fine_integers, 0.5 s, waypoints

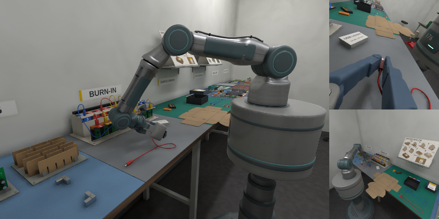R 469 182 845, -22 -88 -41, -97 23 2, 9. Base. Camera -16 880 1177, 53 -80 -27, -83 -55 0
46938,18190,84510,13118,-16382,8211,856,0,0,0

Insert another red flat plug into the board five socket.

51487,18735,90356,6937,-23870,10503,0,7,8,1
